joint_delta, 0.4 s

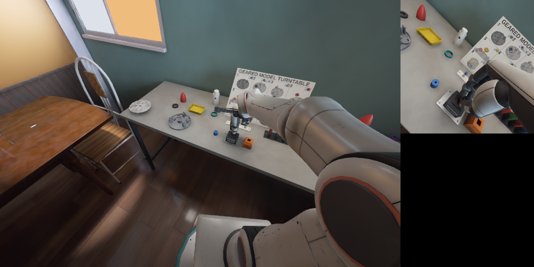R joints -4 -6 125 -24 30 16, 571 27 91, 0 0 -100, 99 -14 0, 6, tips 21 53 177, 34 77 178, 9 83 176, -14 57 90, -30 56 81. Torso joints 369. Camera 20 163 635, 68 6 -73, 8 -100 0

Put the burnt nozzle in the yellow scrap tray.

R526499499641484299494t502519494i498492497m500496499r500501494l500502495
